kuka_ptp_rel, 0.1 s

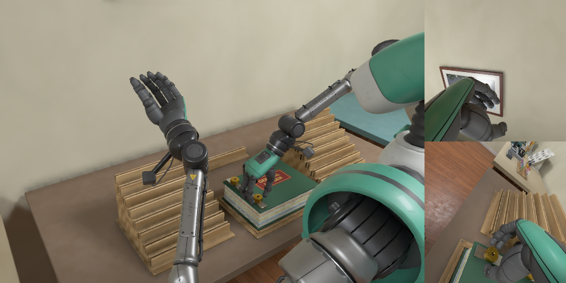R joints 123 42 -133 119 104 -24 -9, 413 -47 99, -1 -1 -100, 32 95 -1, 35, tips 15 22 125, 23 72 126, 6 72 126, -10 40 66, -21 39 59. L joints 34 56 -20 129 -17 -31 -64, 558 233 469, 65 23 73, -62 71 32, 34, tips 15 -22 125, 21 -71 125, 4 -72 126, -13 -72 121, -28 -74 110. Torso joints 257. Base. Camera -67 662 738, 60 -64 -48, -72 -69 2

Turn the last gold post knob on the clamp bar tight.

R: PTP_REL {A1 -7.01, A2 0.89, A3 7.16, A4 -3.67, A5 4.33, A6 -6.88, A7 -12.32}
L: PTP_REL {A1 -0.79, A2 -0.34, A3 0.18, A4 -0.19, A5 -0.72, A6 0.38, A7 0.21}
L: GRIP(34.0)
SET_torso({t1 2.9})
